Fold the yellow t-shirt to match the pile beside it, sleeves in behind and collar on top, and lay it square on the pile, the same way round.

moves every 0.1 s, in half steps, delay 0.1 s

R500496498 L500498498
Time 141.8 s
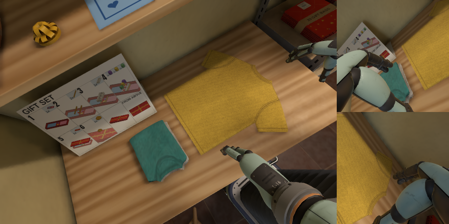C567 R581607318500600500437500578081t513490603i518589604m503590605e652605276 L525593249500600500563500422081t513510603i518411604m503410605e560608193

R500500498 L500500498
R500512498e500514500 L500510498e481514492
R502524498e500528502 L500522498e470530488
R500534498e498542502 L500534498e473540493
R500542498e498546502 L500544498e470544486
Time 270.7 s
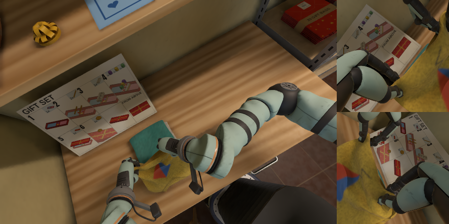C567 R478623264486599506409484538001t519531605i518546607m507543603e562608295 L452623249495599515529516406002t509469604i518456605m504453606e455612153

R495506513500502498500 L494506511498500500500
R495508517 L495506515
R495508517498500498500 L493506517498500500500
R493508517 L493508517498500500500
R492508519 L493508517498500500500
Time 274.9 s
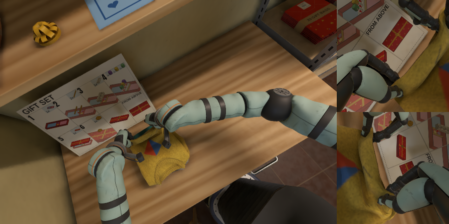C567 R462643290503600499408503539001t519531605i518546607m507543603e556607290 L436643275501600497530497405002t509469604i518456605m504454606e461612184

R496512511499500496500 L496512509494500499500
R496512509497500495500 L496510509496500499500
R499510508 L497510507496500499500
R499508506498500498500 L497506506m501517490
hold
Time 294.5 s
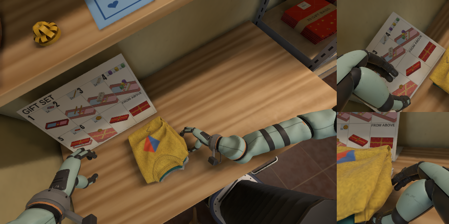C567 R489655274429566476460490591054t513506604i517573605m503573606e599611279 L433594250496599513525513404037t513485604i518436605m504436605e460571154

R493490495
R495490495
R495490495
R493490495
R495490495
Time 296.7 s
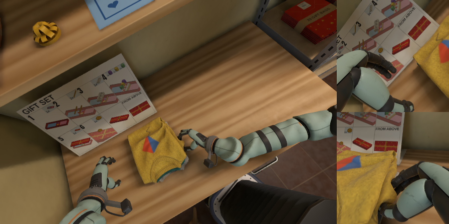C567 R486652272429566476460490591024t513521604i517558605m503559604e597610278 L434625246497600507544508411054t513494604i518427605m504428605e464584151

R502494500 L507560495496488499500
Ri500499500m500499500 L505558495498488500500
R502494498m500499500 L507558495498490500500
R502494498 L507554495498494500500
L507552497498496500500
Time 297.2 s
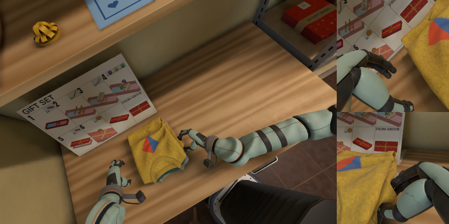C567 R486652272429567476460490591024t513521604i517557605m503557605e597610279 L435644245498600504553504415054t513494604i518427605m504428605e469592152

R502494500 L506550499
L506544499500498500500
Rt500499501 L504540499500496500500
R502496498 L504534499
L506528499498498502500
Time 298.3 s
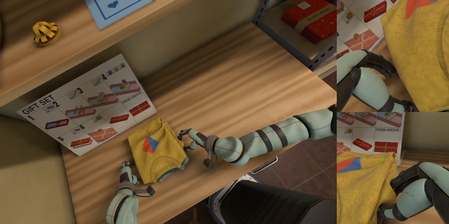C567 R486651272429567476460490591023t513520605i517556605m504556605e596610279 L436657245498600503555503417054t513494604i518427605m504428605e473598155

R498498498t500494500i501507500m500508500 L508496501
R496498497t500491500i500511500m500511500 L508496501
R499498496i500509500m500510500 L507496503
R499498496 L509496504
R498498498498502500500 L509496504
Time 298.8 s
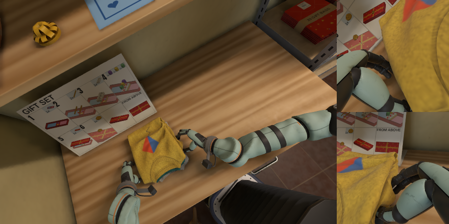C567 R485651272429567476460490591042t513513605i518567605m503567605e595610278 L438657246498600503555503417053t513493604i518428605m504428605e474599156

R498496498t500498500 L510496502
R496496497500500502500 L510496502
R496498497 L508498501
R497498495 L507498503
Rt502499500 L509496504
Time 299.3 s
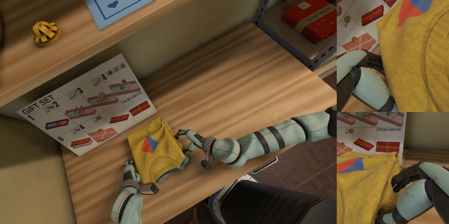C567 R484651271429566476461491591043t510512604i518567605m503568605e595610277 L440657246498600503555503416053t510493604i518428605m504428605e474599156

R495498495 L509496504
R502496498t504499500 L500498498t504501501
Rt505499500 Lt506501501
Rt505499500 Lt506501501
hold
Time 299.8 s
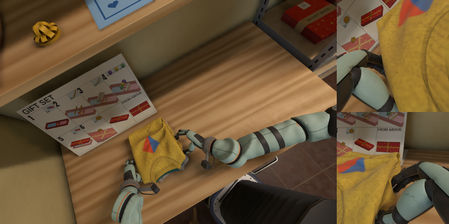C567 R484651271429566476461491591044t512511604i518567605m503568605e595610277 L440657246498600503555503416053t511494605i518428605m504428605e474599156

hold
R500498500t503500500 Lt505500500
hold
hold
Rt502500501
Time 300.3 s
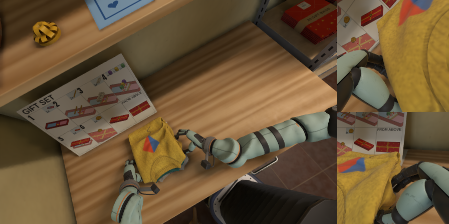C567 R484651271429566476461491591044t513511605i518567605m503568605e595610277 L440657246498600503555503416053t513494605i518428605m504428605e474599156

hold
Lt504499500
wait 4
Lt504500500
Rt503500500
hold
hold
R501494496
R503492496
R502492498
R502490500t501499499
R502490500t500499499 L502496500
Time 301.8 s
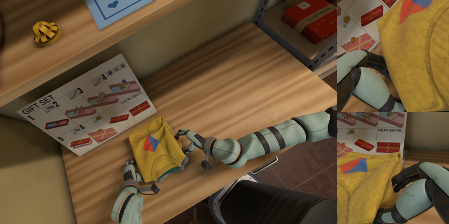C567 R484650271429566476461491591044t515511605i518567605m503568605e595610278 L440657246498600503555503416053t515494604i518428605m504428605e474600156

R502492500t498500500 Lt501500500
hold
Lt500499500
Rt499500500 Lt499499500
hold
Lt499499500
Lt499500500i500499500
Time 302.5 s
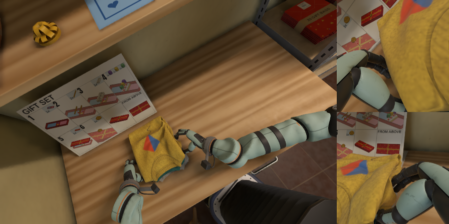C567 R484649271429566476461491592044t513511604i518567605m503568605e595610278 L440657246498600503555503417053t514494604i518428605m504428605e474600156

L504498501
L506498501t499500500
L508498501
L508498501
L508496501
L507496503
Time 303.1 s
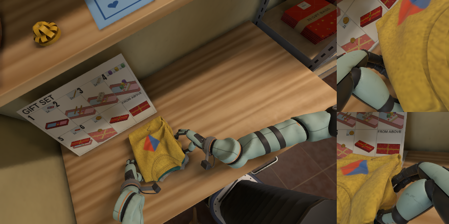C567 R484649271429566476461491592044t513511604i518567605m503568605e595610278 L441657247498600503555503416054t512494604i518427605m504428605e474600156

L507498503
L508498501
L508498501t501500501
L508498501
hold
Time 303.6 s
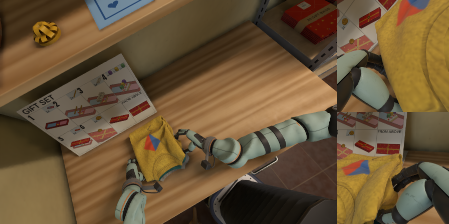C567 R484649271429566476461491592044t513511604i518567605m503568605e595610278 L442657247498600503555503417054t512494605i518427605m504428605e475600156

Lt502500500
Lt502498500i500503500m500501500
Lt502489499i500509500m500504500
Lt502479497i500515499m500508499
R506496501 L498496500502500502500i500511500m500506500
R511496504 L491496496t501492499i500503500m500501500
R515494507 L485494491t500505501i500495501m500497501
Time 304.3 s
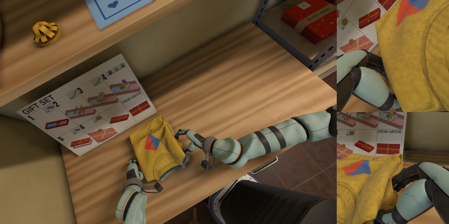C567 R484649271429566476461491592044t513511604i518567605m503568605e596610278 L442658247498600503555504416027t514477603i518440605m504434604e475600156

R517494509 L480492488t499514502i500492501m500498501
R519494508 L480492486t499516501i500489500m500495500
R513494505 L490492490i500492500m500496500
R506496501
Lt500503500
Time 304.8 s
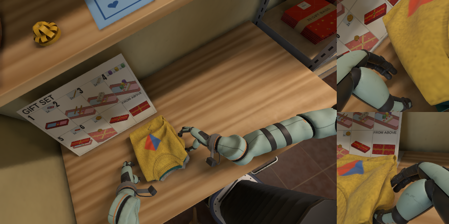C567 R488649273429566476461491592044t513511604i518567605m503568605e599610280 L437656245497600503555504417052t513493604i518428606m504428605e473599155

hold
hold
R506494501
R513494505
R519494508
R521492510
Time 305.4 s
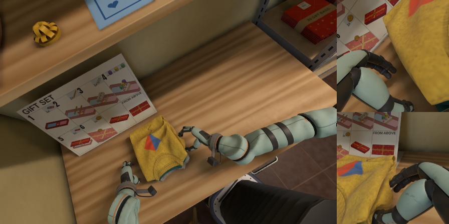C567 R489648274429566476461491592044t513511604i518567605m503568605e602610281 L437657245498600503555504417054t513494604i518427606m504428605e473599155

R521492510
R521492510
R519492508
R515492507
R509494504
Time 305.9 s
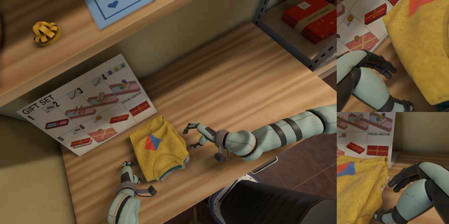C567 R494647277429566476461491592044t513511604i518567605m503568605e606609283 L437657245498600503555504417054t513494604i518427606m504428605e473599155

hold
hold
R500502500t500502500i500499500m500498500
R500506502t500507500i500493500m500493500
R498508502t500512500i500488500m500488500
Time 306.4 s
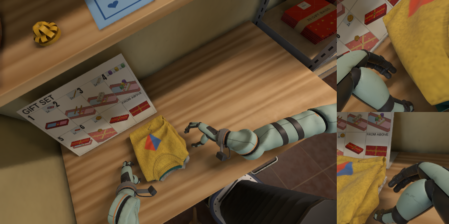C567 R495647277429566476461491592041t513512604i518566605m503566605e607609282 L437657245498600503555504417054t513494604i518427606m504428605e473599155

R496510501t500512500i500488500m500488500
R496512501t500510500m500492500e490496500
R498512502502498500500t500509498i500494499m500497499e489496502
R497512504t499500500i500498500m500498500
R495514503t500500499i500499500m500499500
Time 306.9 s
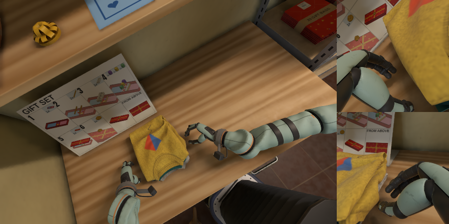C567 R493652278429566476460490591014t513527604i518553605m503554605e605609282 L437657245498600503555504417054t513494604i518427606m504428605e473599155

R496512501t501514495i499490497m500494498
R496510501t500500501i500499500m500498500
R498508502t501507498i500495498m500497499
R500506502t502516494i500489496m500494498
R500504500t500496501i500503501m500501500
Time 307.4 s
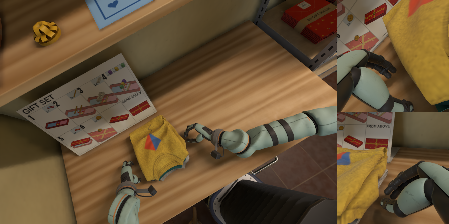C567 R492655279429566476460490591001t514534602i518546603m503550604e603610280 L437657245498600503555504417054t513494604i518427606m504428605e473599155

Rm500502501
hold
hold
hold
R498496498
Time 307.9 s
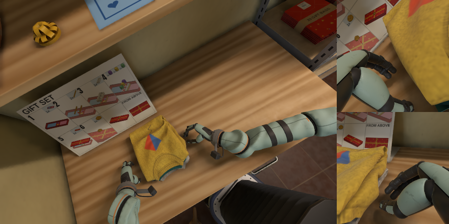C567 R492655279429566476460490591012t513527604i517552605m503552605e603611280 L437657245498600503555504417054t513494604i518427606m504428605e473599155

R493494495
R491494494
R493496495
R493494495498502500500
R493492495
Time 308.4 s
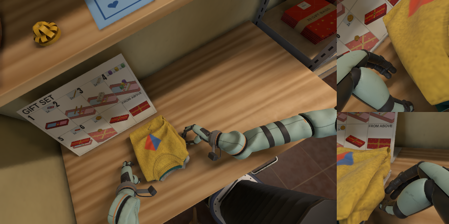C567 R489655277429566476460491591013t513527604i517552605m503552605e600611279 L437657245498600503555504417054t513494604i518427606m504428605e473599155

R493492495
R493492495
R495490495
R495488495
R495488495
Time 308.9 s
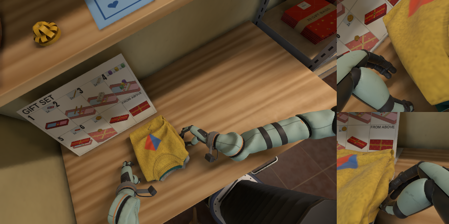C567 R487653276429566476461491591013t513527604i517552605m503552605e598611278 L437657245498600503555504417054t513494604i518427606m504428605e473599155

R497488495
R495490495
R495490495
R495490495
R493492495e487492504
